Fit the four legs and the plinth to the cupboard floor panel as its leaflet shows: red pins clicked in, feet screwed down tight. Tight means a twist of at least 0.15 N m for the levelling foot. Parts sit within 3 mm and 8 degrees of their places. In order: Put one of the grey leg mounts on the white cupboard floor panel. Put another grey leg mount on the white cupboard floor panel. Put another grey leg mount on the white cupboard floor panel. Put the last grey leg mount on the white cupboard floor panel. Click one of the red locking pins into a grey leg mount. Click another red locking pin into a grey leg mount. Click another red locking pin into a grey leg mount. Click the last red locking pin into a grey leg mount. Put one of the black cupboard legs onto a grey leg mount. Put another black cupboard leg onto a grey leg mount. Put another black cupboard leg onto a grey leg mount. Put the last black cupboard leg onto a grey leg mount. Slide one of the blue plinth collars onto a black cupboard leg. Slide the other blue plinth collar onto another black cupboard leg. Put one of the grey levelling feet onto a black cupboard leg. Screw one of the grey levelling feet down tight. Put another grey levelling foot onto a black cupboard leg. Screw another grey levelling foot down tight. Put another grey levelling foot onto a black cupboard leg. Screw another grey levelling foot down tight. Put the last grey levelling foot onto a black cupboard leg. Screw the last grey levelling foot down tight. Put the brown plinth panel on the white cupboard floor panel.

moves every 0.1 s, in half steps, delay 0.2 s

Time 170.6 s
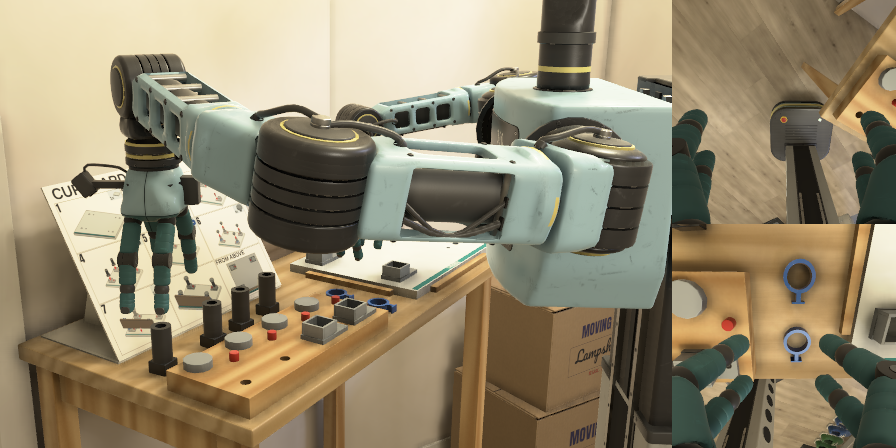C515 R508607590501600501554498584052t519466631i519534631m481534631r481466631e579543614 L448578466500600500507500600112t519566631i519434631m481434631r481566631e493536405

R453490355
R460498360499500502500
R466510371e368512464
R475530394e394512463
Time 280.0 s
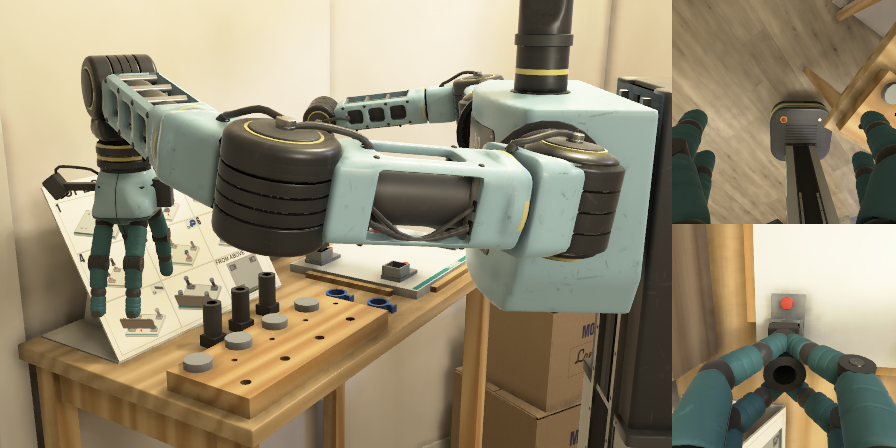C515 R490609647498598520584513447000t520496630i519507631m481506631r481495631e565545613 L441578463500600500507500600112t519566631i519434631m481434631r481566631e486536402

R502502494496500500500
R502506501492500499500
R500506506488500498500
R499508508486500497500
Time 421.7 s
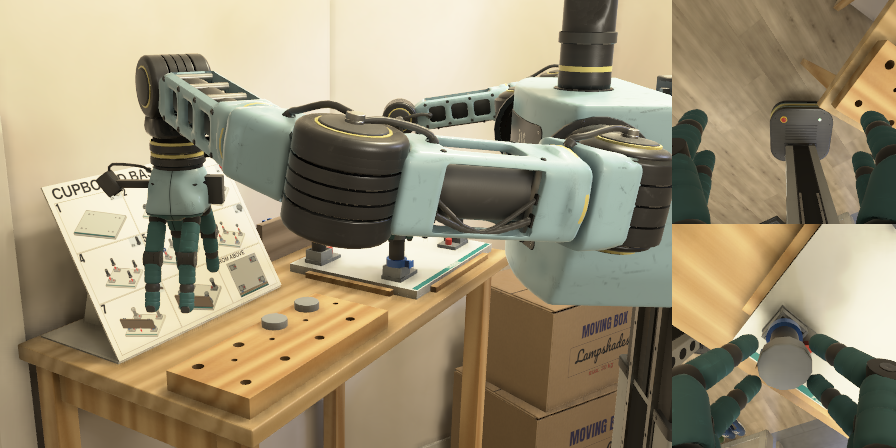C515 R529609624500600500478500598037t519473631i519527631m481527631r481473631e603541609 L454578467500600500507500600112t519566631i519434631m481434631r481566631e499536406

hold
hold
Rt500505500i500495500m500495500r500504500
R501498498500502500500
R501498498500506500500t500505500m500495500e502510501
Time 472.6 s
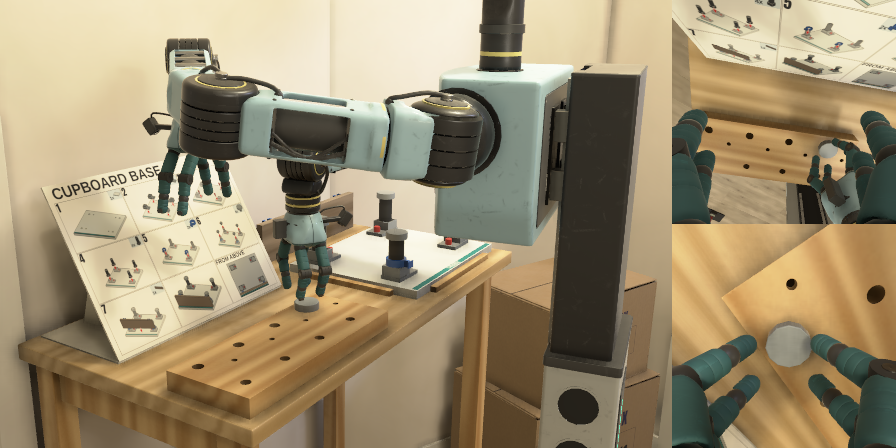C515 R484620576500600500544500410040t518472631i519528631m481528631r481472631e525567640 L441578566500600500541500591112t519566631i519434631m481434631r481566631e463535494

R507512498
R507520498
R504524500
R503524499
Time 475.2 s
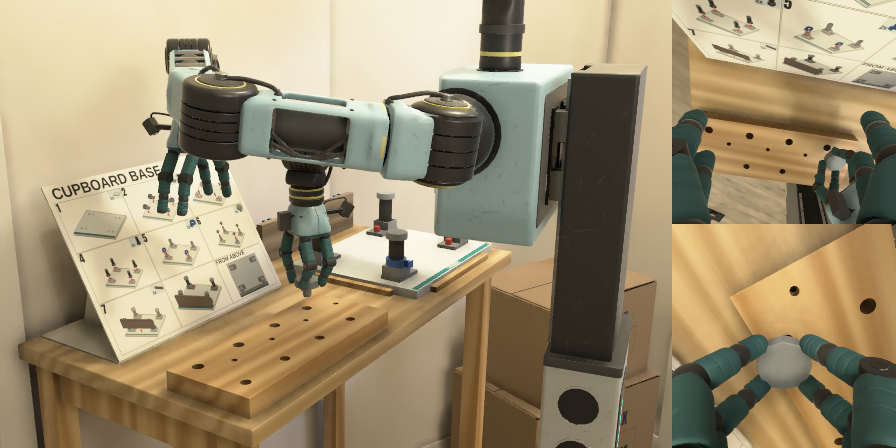C515 R486614577500600500555500417023t519481630i519519630m481519630r481481631e526565641 L441578566500600500541500591112t519566631i519434631m481434631r481566631e463535494

R555454635501406498500
R562468640501406498500
R566476639501406498500
R571480637501406498500
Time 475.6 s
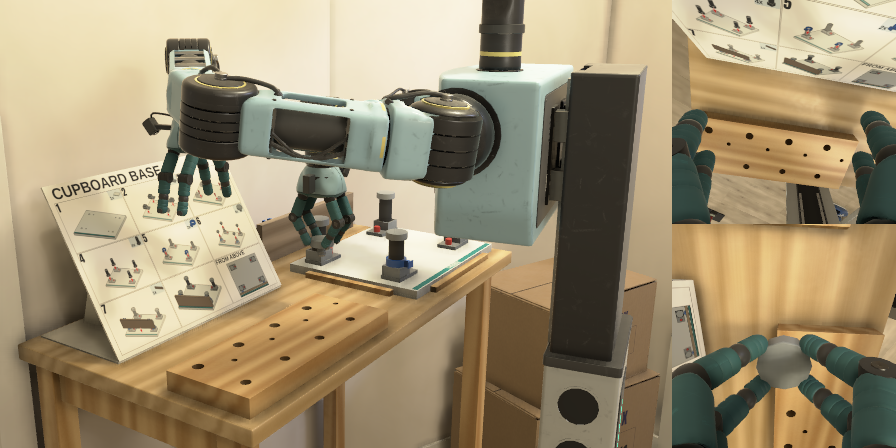C515 R493603597499600500590500456023t519481630i519519630m481519630r481481631e536557656 L441578567500600500541500591112t519566631i519434631m481434631r481566631e463535494

R576480635501406498500
R582480633503406499500
R586480628503406499500
R591480625503406499500
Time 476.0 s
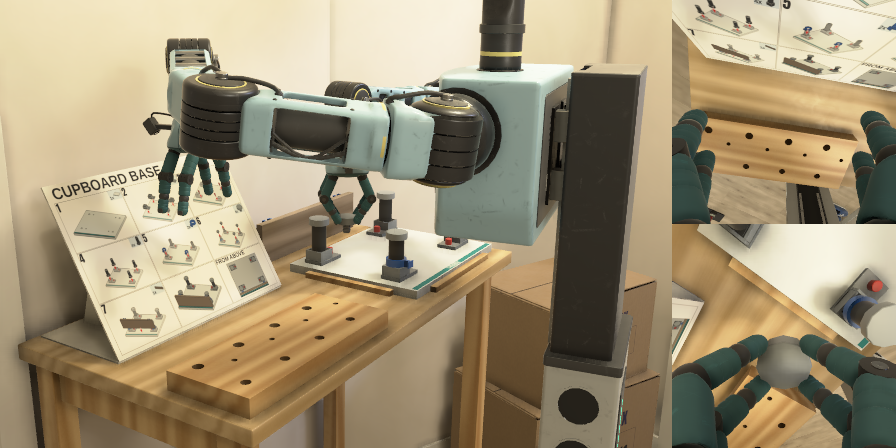C515 R505599621499600499599501511023t519481630i519519630m481519630r481481631e561552669 L441578567500600500541500591112t519566631i519434631m481434631r481566631e463535494

R597480621501406498500
R601480616501406498500
R606480614501406498500
R610478609503406499500
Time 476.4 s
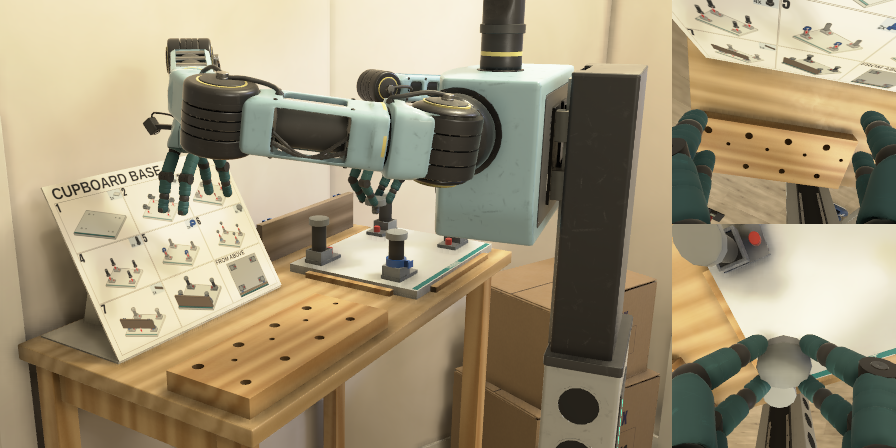C515 R521596643499600499577501563023t519481630i519519630m481519630r481481631e589546671 L441578567500600500541500591112t519566631i519434631m481434631r481566631e463535494

R613478606503406499500e624470434
R617480601503406499500e605476429
R619482596501406498500e595488427
R622488590501408498500
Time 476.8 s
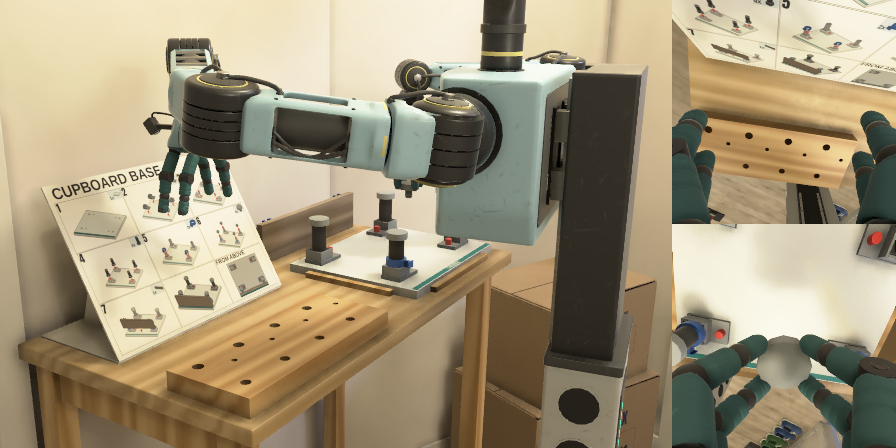C515 R540592663499600500530500595023t519481630i519519630m481519630r481481631e615539662 L441578567500600500541500591112t519566631i519434631m481434631r481566631e463535494

R621498581501412498500
R607516567501420498500
R585538552503430499500
R558552533503446499500
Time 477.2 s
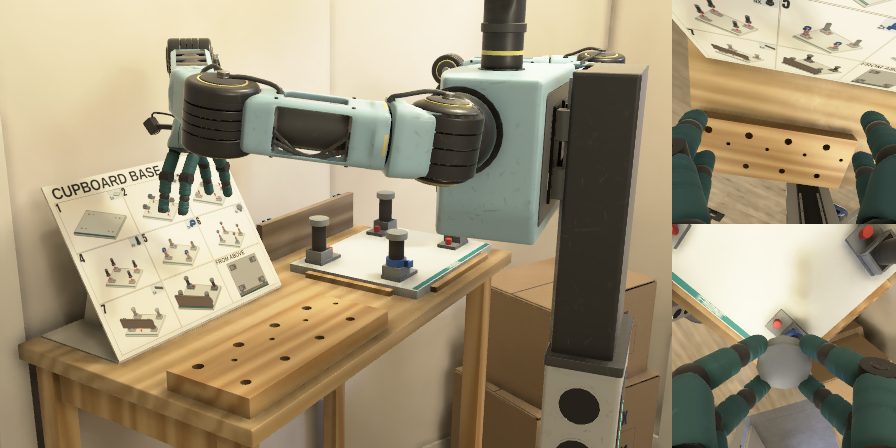C515 R561591679499600499476500597023t519481630i519519630m481519630r481481631e630537649 L441578567500600500541500591112t519566631i519434631m481434631r481566631e463535494

R532556517503466499500e505502491
R513544505501482498500e499506502
hold
hold
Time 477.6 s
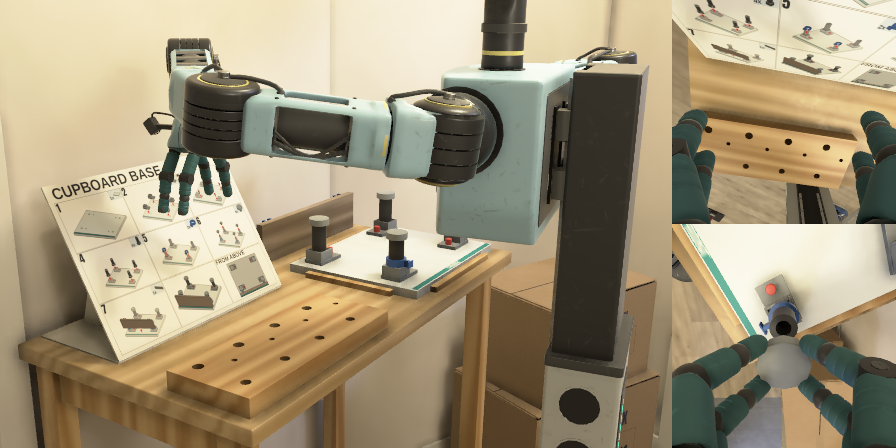C515 R570600685499600500448500585023t519481630i519519630m481519630r481481631e634536643 L441578567500600500541500591112t519566631i519434631m481434631r481566631e463535494

hold
R501498496
hold
hold
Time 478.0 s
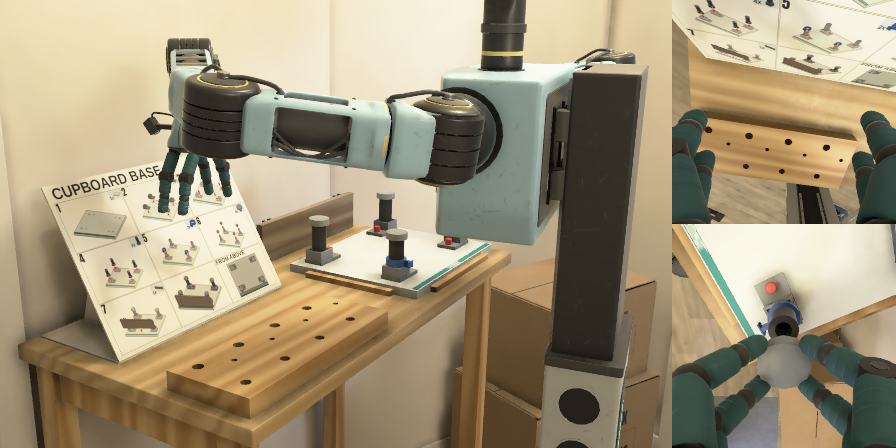C515 R570602685500600500446500584023t519481630i519519630m481519630r481481631e634536644 L441578567500600500541500591112t519566631i519434631m481434631r481566631e463535494

hold
R500498496
R500498494
hold
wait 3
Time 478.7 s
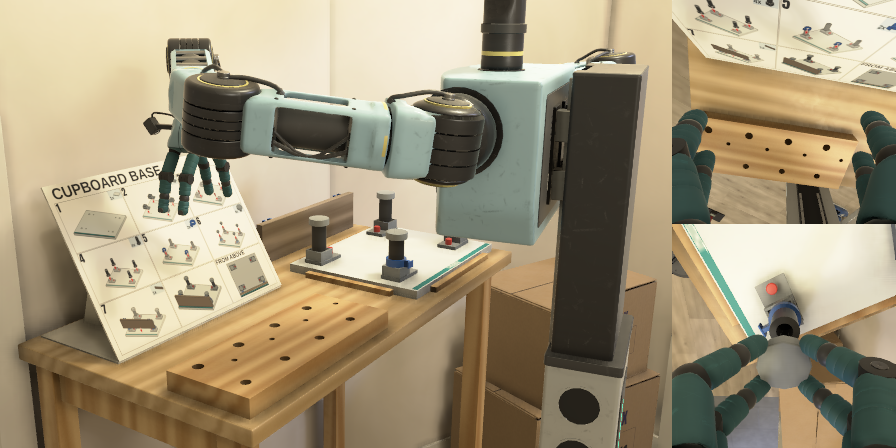C515 R570602685500600500446500584023t519481630i519519630m481519630r481481631e634536644 L441578567500600500541500591112t519566631i519434631m481434631r481566631e463535494

R497500497
R492500493
R488502491
R489502489
R490504492
R492504493
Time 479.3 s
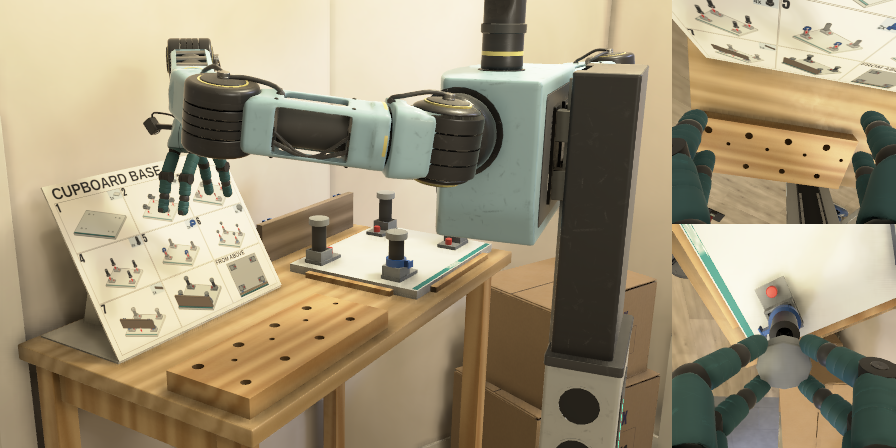C515 R569602684500600500446500584023t519481630i519519630m481519630r481481631e634536644 L441578567500600500541500591112t519566631i519434631m481434631r481566631e463535494

R494504493
R496504494i501483493m501484494r501518493
R500506496
R501508496
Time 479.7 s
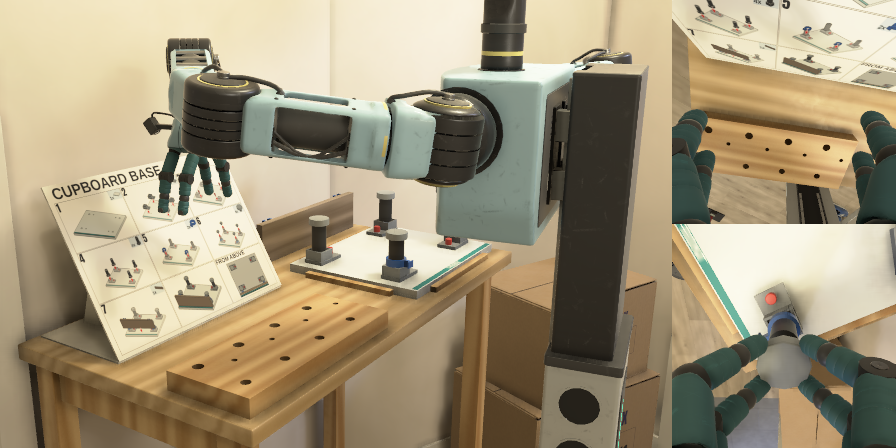C515 R567603683500600500446500584023t519481630i519519630m481519630r481481631e633536645 L441578567500600500541500591112t519566631i519434631m481434631r481566631e463535494

R501512496
R501512498
R501512498
R501510498
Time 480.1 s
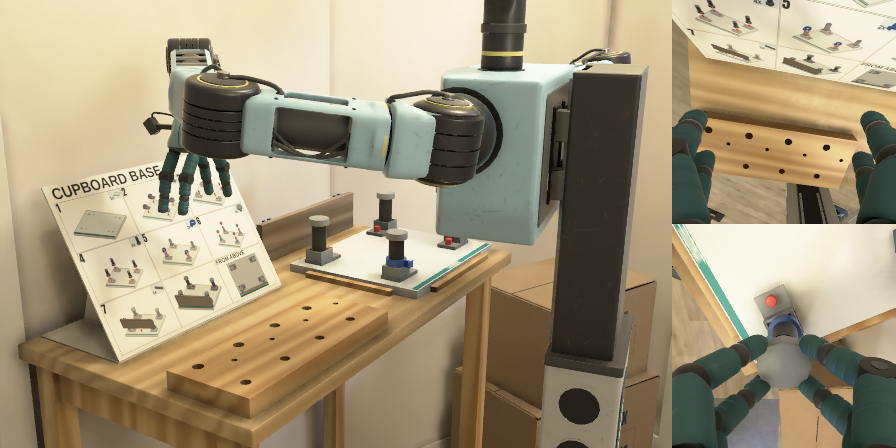C515 R567605683500600500446500584022t519481630i519519630m481519630r481481631e633536645 L441578567500600500541500591112t519566631i519434631m481434631r481566631e463535494

hold
R501502496
hold
hold
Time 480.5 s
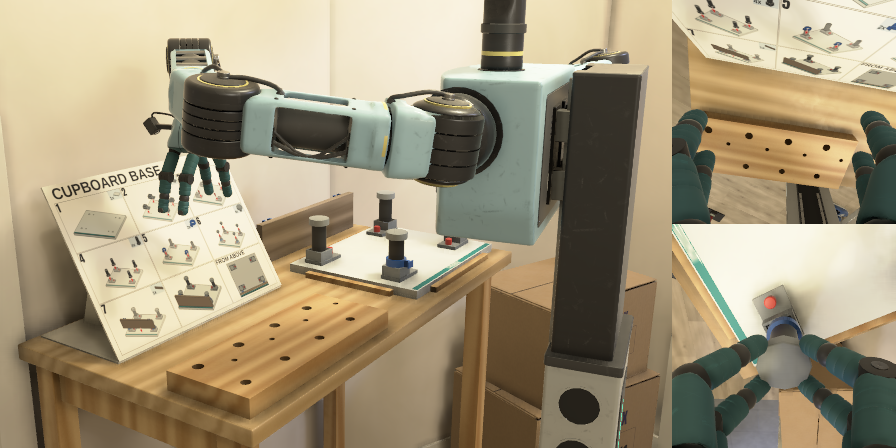C515 R567607683500600500446500584022t519481630i519519630m481519630r481481631e633536646 L441578567500600500541500591112t519566631i519434631m481434631r481566631e463535494

R501500498502544501500
R501500498502588501500e500504500
R501500498500620500500
R501500498500628500500e502506501
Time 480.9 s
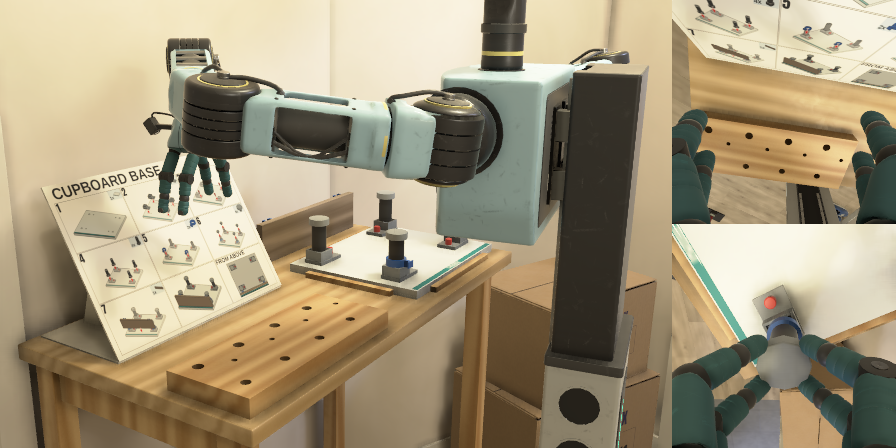C515 R567607683500600500451500587022t519481630i519519630m481519630r481481631e633536646 L441578567500600500541500591112t519566631i519434631m481434631r481566631e463535494

R501500498500630500500
R501500498502630501500
R501500498502630501500e500500500
R501500498502630501500
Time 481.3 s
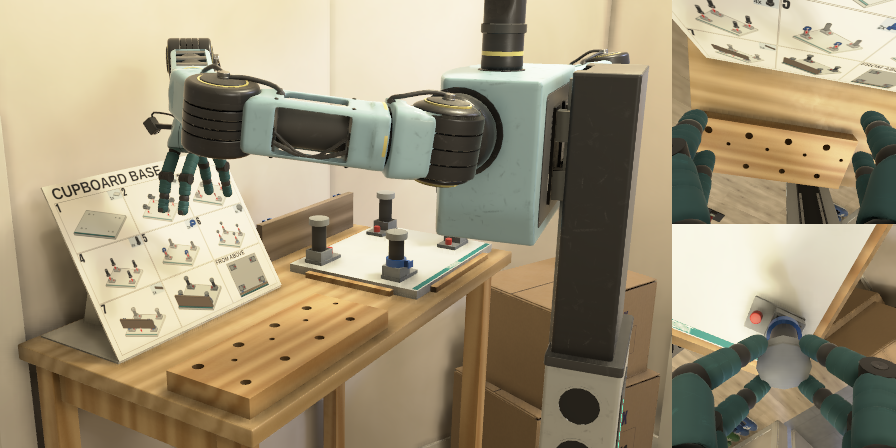C515 R567607683500600500524500597022t519481630i519519630m481519630r481481631e633537646 L441578567500600500541500591112t519566631i519434631m481434631r481566631e463535494

R501500498500630500500e499506502
R501500498500630500500
R501500498500628500500
R501500498502628501500i501483493m501484494r501518492e500500500
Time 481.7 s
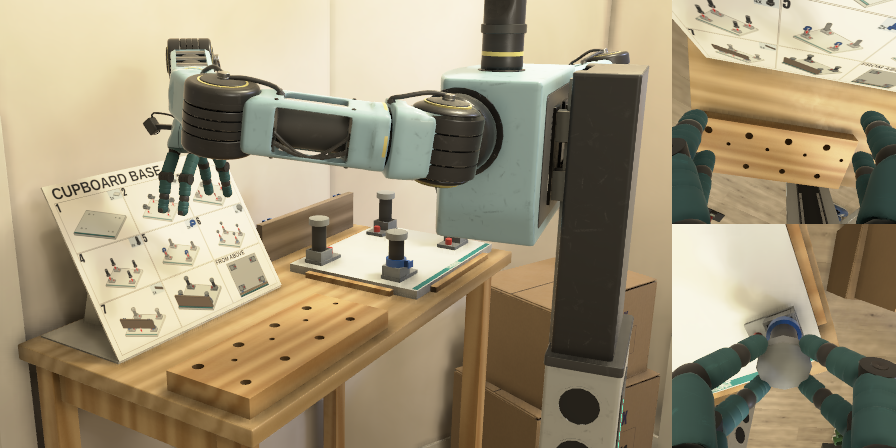C515 R567607683500600500586500551022t519481630i519519630m481519630r481481631e633536646 L441578567500600500541500591112t519566631i519434631m481434631r481566631e463535494

R501500498502630501500i501483493m501484494r501518492
R501500498502630501500i501483493m501484494r501518493e497506503
R501500498500630500500i501483493m501484494r501518493
R501500498500630500500i501483493m501484494r501518493
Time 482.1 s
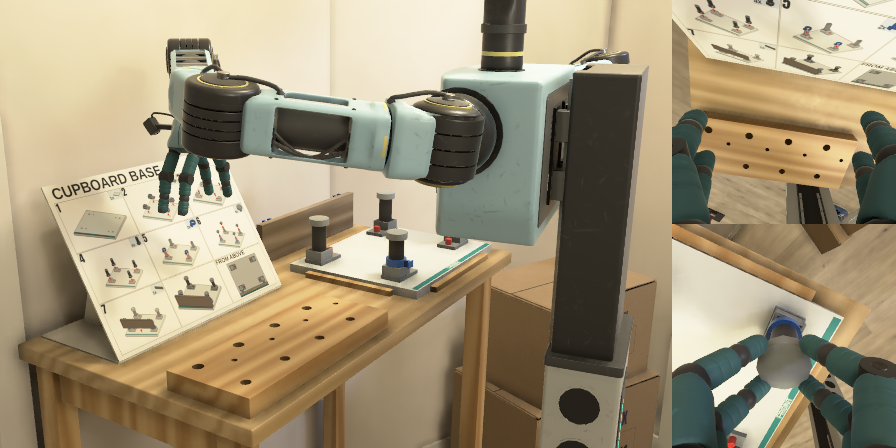C515 R567607683500600500597500474022t519481630i519519630m481519630r481481630e633536646 L441578567500600500541500591112t519566631i519434631m481434631r481566631e463535494

R501500498500630500500i501483493m501484494r501518493e499502502
R501500498500630500500i501483493m501484494r501518493
R501500498500630500500i501483493m501484494r501518493e499506502
R501500498500630500500i501483493m501484494r501518493
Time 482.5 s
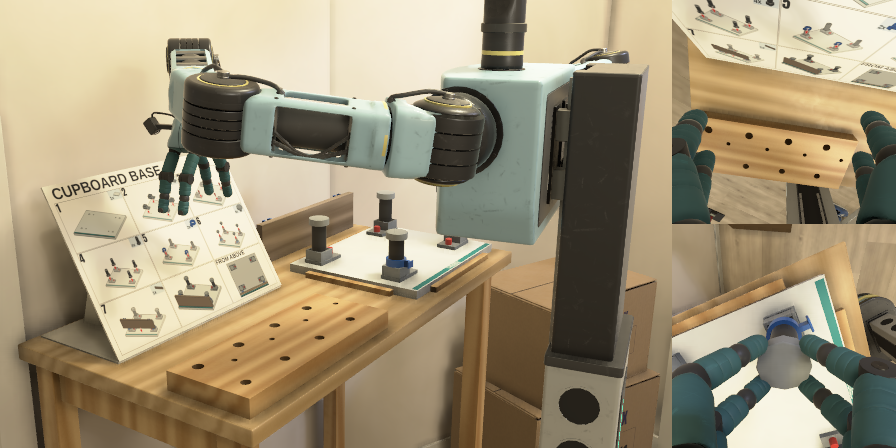C515 R567607683500600500549500413022t519481630i519519630m481519630r481481630e633536646 L441578567500600500541500591112t519566631i519434631m481434631r481566631e463535494

R501500498500630500500i501483493m501484494r501518493
R501500498500628500500i501483493m501484494r501518493e499502502
R501500498502628501500i501483493m501484494r501518493
R501500498502630501500i501483493m501484494r501518493
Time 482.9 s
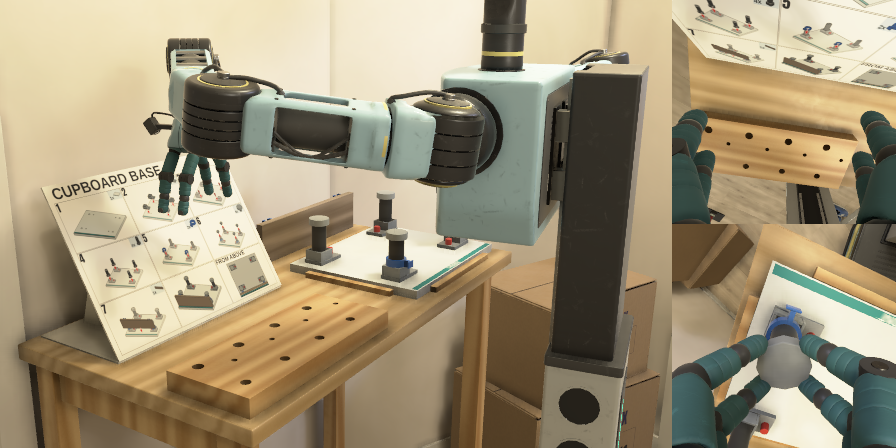C515 R567607683500600500472500404022t519481630i519519630m481519630r481481630e632536646 L441578567500600500541500591112t519566631i519434631m481434631r481566631e463535494

R501500498500630500500i501483493m502484494r501518493e499500502
R501500498499622502500i502483493m502484494r502518493
R501500498499586502500i502483493m502484494r502518493
Ri502483493m502484494r502518493
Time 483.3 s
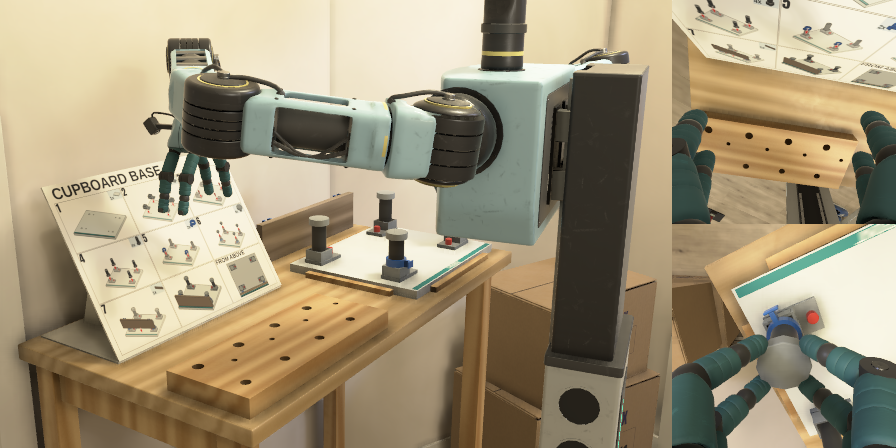C515 R567608683500600500412500453022t519481630i519519630m481519630r481481630e632536646 L441578567500600500541500591112t519566631i519434631m481434631r481566631e463535494

Ri502483493m502484494r502518493
R501500498500502500500i502483493m502484494r502518493
Rt499507498i502486495m502487496r502515495
Rt499509498i502484494m502485495r502517494
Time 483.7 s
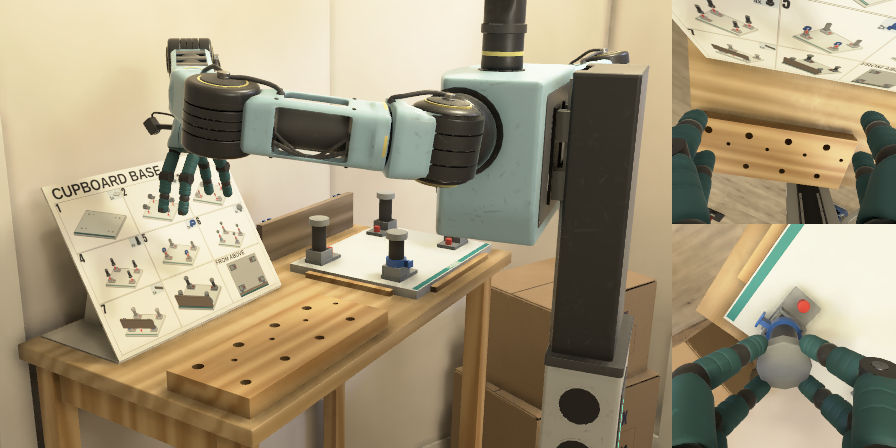C515 R567608683500600500401500489022t519481630i519519630m481519630r481481630e633536646 L441578567500600500541500591112t519566631i519434631m481434631r481566631e463535494

Rt499507498i501487495m501488496r501514495
R501500498500498500500t500503500i500496499m500496499r500505499
R501500498500496500500t500499500i500501500m500501500r500499500
R501500498500490500500t500497500i500503500m500503500r500497500
R501500498502480501500t500496500i500504500m500504500r500496500e500506500
R501500498502442501500
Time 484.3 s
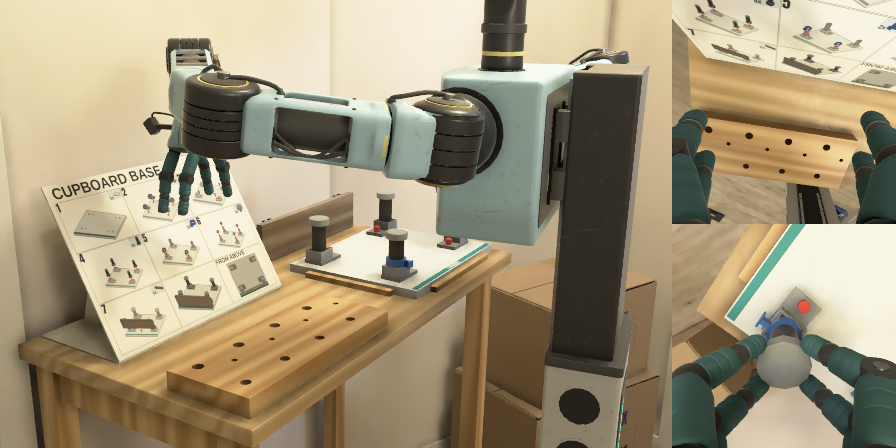C515 R567608683500600500401500488025t519479630i519521630m481521630r481480631e632536646 L441578567500600500541500591112t519566631i519434631m481434631r481566631e463535494

R501498496500402500500t500498500e503506499
R501498496500374500500
R501498496500366500500i500501500m500501500r500498500
R501498498500364500500t500499500i500502500m500502500r500497500e499498502
